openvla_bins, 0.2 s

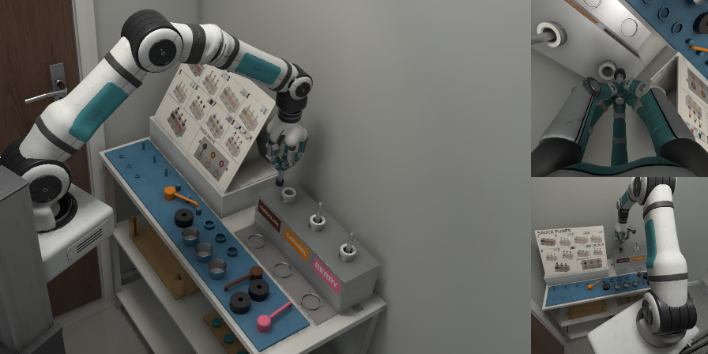R 45 -36 1738, -9 76 64, -29 -63 72, 6, tips 0 -11 145, 11 -3 146, 7 10 146, -7 9 145, -10 -3 146. Base. Camera 1330, 9 -76 -64

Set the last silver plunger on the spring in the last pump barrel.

143 130 130 128 128 128 0 128 128 128 128 128 128 128 128 128 128 128 128 128 128 128 128 128 128
